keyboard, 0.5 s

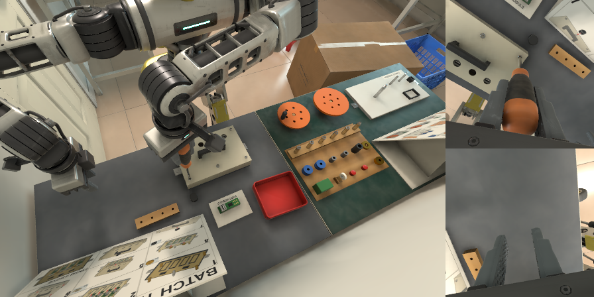R -308 538 191, 0 100 0, -40 0 92, 30. L -69 446 225, 0 100 1, -70 1 -71, 29. Base. Camera 1451, 4 88 48, 100 -5 0

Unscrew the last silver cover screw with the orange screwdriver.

L> s2 q57 x27
